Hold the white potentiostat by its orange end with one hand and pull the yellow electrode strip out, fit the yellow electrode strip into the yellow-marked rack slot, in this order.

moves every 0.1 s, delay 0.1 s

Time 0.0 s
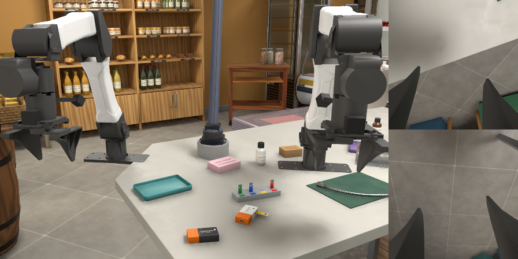C515 R420570445500600501598500482075 L567568420500600501599500483075

hold
R505500495500500502500
R514501488499501504500
R528502477497503507500
R542504467495504510496
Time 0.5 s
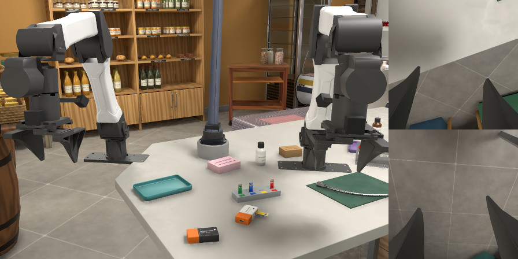C515 R424570443497600500598503482075 L567568420500600501599500483075

R554505462493505512500
R561506464491505512500
R566507468489505511500
R568508472488504509496
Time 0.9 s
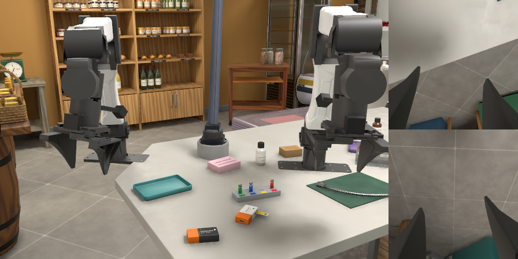C515 R444572430483598491596515476071 L567568420500600501599500483075

R569509477487504507500
R569510482486504506500
R570510488486505504500
R571511493486504503497
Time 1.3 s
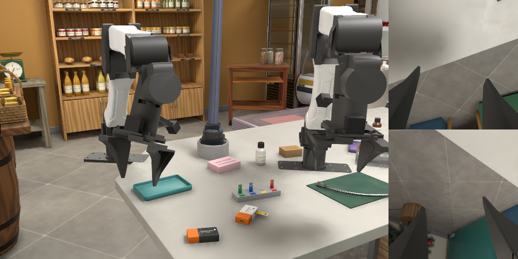C515 R473576422473593474593518467067 L567568420500600501599500483075

R572510497485504501500
R572510500485504500500
R571510504485504499500
R570512510485503498496
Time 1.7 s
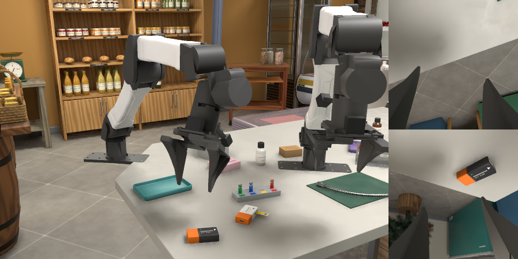C515 R496579421472587460591511460064 L567568420500600501599500483075

R565514514486503497500
R556514515488502497500
R542514513492502498500
R527514509495502499500
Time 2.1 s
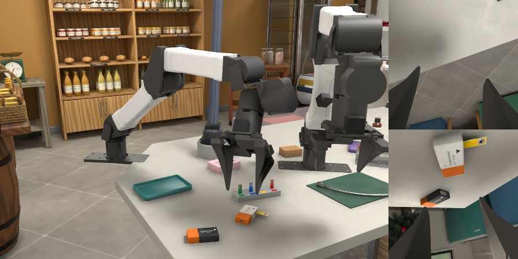C515 R521584427474580446590500456060 L567568420500600501599500483075

R515512505
R506507503499501501497
R502502501500500500497
R500501500500500500500
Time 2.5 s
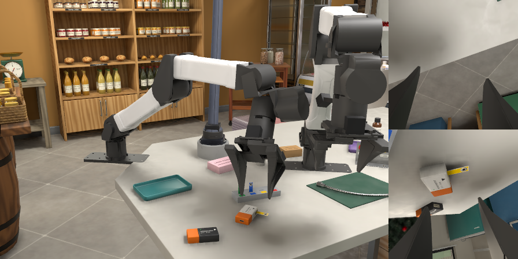C515 R524587428473579444589499455057 L567568420500600501599500483075

hold
hold
R495502496501501500500
R489504491502501501500
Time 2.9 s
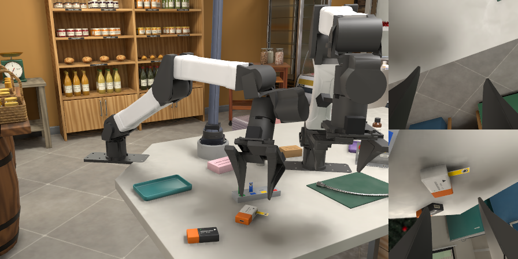C515 R524587428473579445589499455057 L567568420500600501599500483075

R484510488503502501500
R483514487503502501500
R487519491503502502500
R493518494502501501487
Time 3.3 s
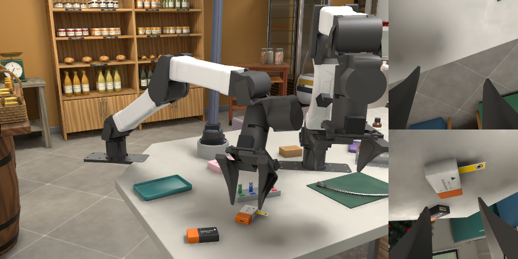C515 R518592424470580449588503453057 L567568420500600501599500483075

R497516497501501501500
R500513499
R500507499
R500504499501500500500
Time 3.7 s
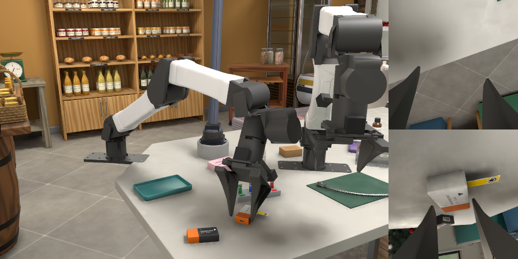C515 R518596423469580450588504452044 L567568420500600501599500483075

hold
hold
hold
R500501501500500500500
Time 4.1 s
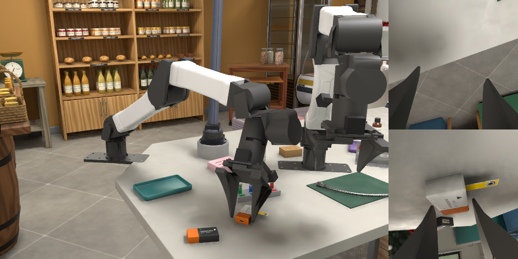C515 R518597423468581450588504452044 L567568420500600501599500483075

hold
hold
hold
R501498498500500500497
R503497498500500500476
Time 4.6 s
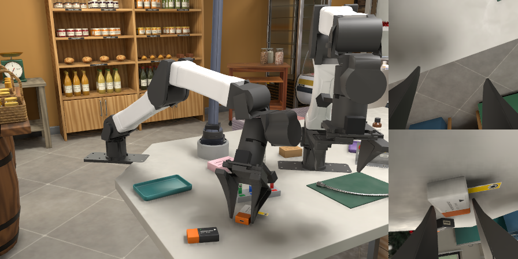C515 R517597423468581450588505452041 L567568420500600501599500483075

hold
hold
hold
hold
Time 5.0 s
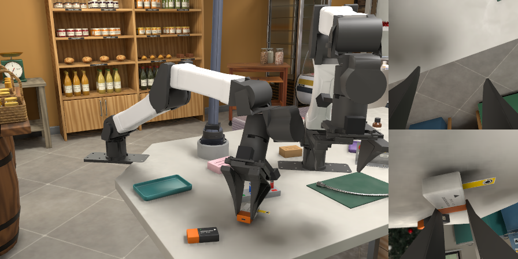C515 R518597423467581451588506452029 L567568420500600501599500483075

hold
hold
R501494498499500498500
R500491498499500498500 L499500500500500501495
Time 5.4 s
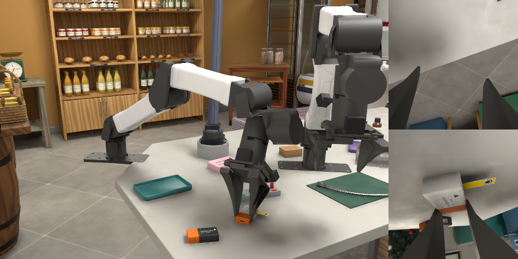C515 R518596423469581450588504452029 L567568420500600501599500483075

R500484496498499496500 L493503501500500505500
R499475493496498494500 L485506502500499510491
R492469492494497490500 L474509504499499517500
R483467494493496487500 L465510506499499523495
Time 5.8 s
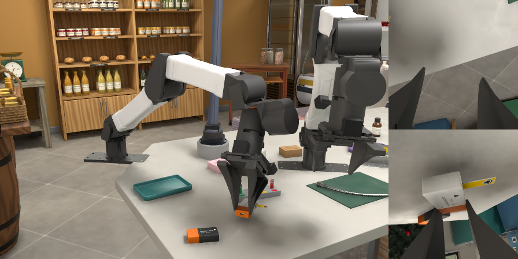C515 R518588420477581445588494454030 L562570421488599500598512484064

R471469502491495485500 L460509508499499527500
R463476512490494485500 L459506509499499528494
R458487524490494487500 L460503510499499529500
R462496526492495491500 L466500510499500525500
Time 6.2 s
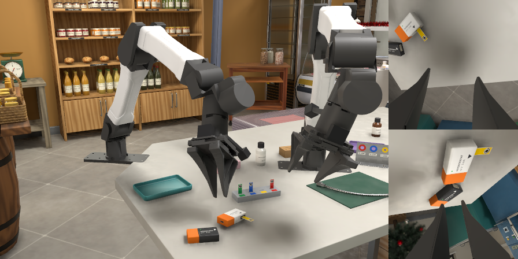C515 R506577422498575434587469462020 L547573423454589498588545484053

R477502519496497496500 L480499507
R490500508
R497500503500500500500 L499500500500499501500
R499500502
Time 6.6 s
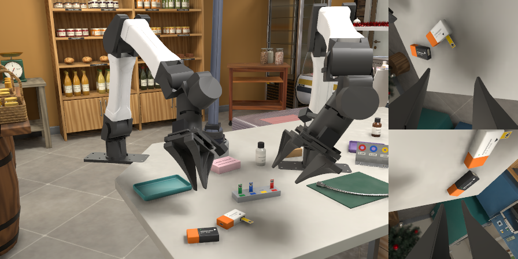C515 R500578427502572431587465465020 L542573425444583497582555484053

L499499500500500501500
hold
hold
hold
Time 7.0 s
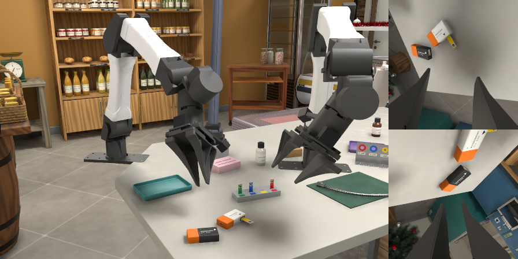C515 R500579427502573431587465465020 L542573425443582497582556484053

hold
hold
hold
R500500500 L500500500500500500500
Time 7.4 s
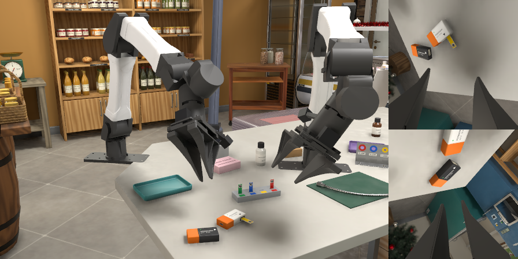C515 R500578427502572431587465465020 L542573425443582497582556484053

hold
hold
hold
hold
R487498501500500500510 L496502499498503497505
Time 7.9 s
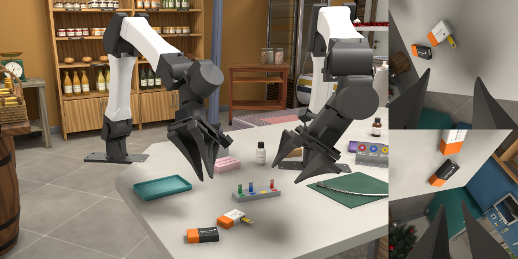C515 R500579427502573431587465465020 L542573425443582497582556484053

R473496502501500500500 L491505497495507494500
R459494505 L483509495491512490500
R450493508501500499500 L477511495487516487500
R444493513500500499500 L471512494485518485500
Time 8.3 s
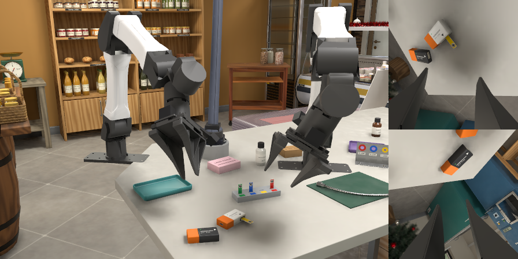C515 R489577428502573432587465465030 L538575424451587496584546471058

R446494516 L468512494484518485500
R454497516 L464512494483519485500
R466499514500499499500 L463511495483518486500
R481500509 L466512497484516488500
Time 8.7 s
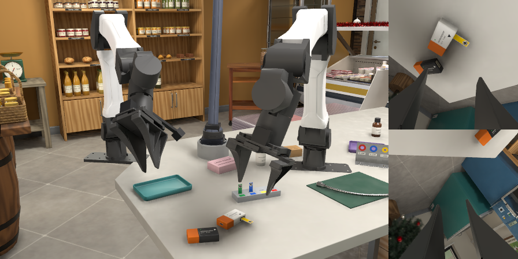C515 R469576433502573432586464465030 L524580421468594486579518441058

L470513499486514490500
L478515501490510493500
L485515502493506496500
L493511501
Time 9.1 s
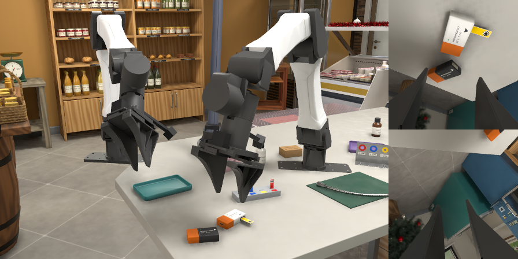C515 R467576434503573432586464465030 L515585421475594477571501430058

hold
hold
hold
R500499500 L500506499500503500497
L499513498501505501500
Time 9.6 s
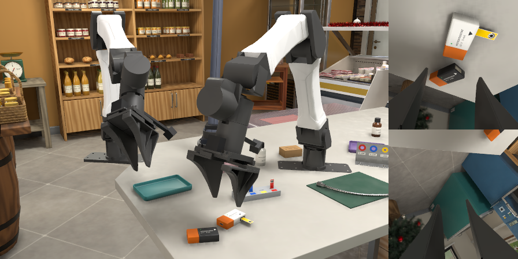C515 R467576434503573432586464465030 L515586421475594476570501429058

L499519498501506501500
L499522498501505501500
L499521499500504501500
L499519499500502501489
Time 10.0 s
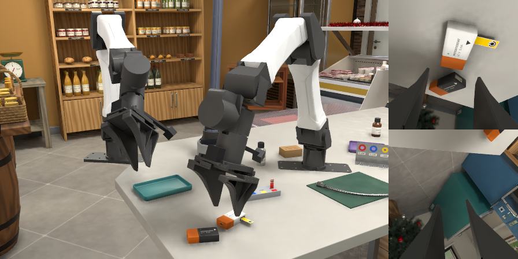C515 R467576434503573432586464465030 L514593421473594479566502424055

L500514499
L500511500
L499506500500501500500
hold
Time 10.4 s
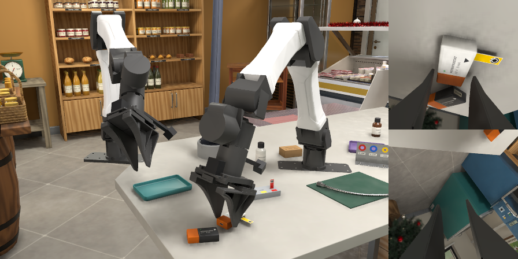C515 R467576434503573432586464465030 L514598421472594479565502424044

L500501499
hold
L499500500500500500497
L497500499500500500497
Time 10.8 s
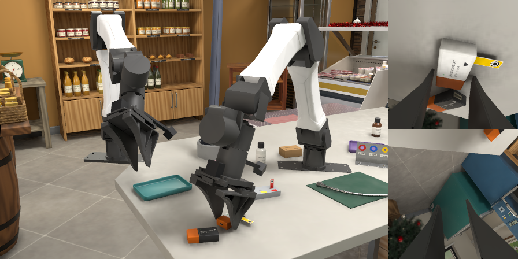C515 R467576434503573432586464465030 L514599421472594479564502424044

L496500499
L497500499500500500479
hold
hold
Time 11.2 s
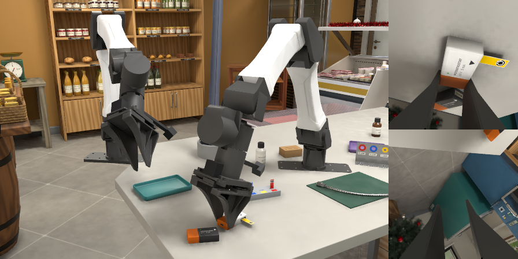C515 R467576434503573432586464465030 L513598420472594479564502423029

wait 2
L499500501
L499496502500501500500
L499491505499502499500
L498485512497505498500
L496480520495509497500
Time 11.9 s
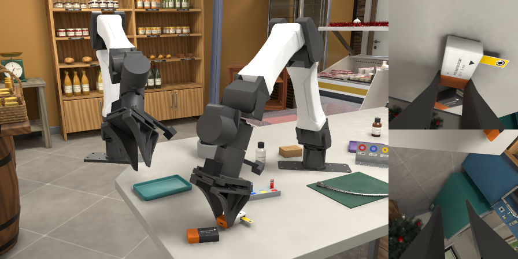C515 R467576434503573432586464465030 L513597421472594479563501422029

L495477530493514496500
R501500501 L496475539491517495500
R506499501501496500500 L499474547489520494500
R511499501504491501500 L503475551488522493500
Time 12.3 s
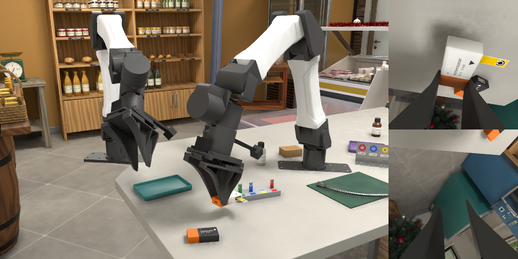C515 R467575434503573432586464465030 L511589431472593476550492414029

R520499502507484501500 L508477552487524493500
R527499504509479500500 L513481550486524494500
R531498506510476499500 L516485545486524494500
R532497508510475499500 L518488542485523494500
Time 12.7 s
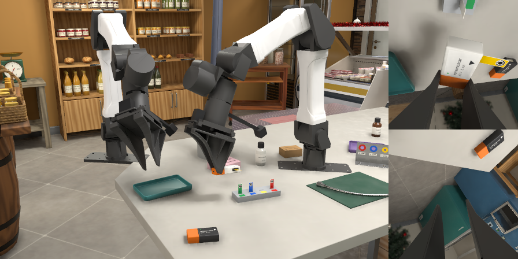C515 R475575435516579441592467481030 L513580452470590468518472406029

R532496509509475498500 L520491539485523495500
R532495509509475497500 L522494537485523495500
R532494510508475496500 L524498533485523496500
R532493511508474495500 L525500529484523496500
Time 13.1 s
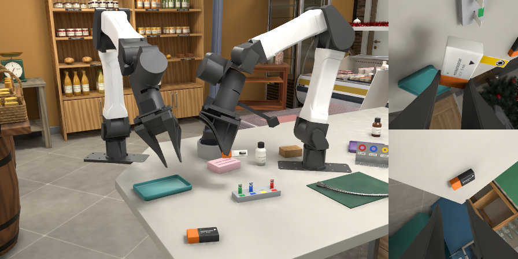C515 R487573439535585459593465507030 L519577467465585461488455412029

R532492512508474494500 L526502525484523497500
R531492513507475493500 L524504520485521498500
R531491514507476492500 L519505515488517499500
R530491514507476491500 L514504509491512499500
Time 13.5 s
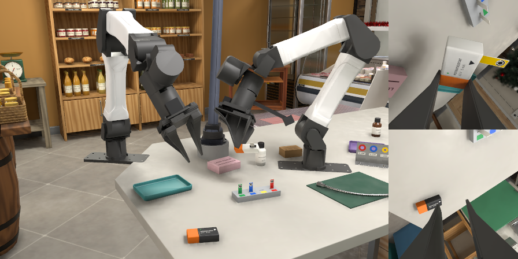C515 R498570444551584482584457533030 L528578476455579457462440429029

R530490515506476490500 L508502504
R530489517506476489500 L504501501497502500500
R531488518506477488500
R532488519507477486500
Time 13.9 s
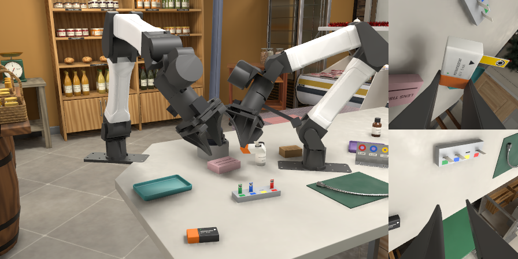C515 R508567449561579504567445550030 L531578478452576456457436436029

R532488519507478485500
R532489520507479484503
R531492520506482486500
R528496520505485488500
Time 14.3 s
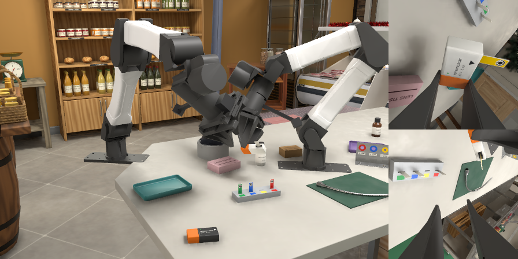C515 R519563457569566530540430559033 L531579478452576456457436436029

R523500516504489491500
R519504512503492494500
R512504507
hold
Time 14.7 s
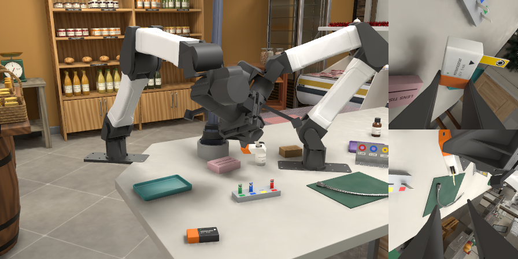C515 R528562464570555545522423560033 L531579478452576456457436436029

hold
hold
R503504503500501499497
R505508507
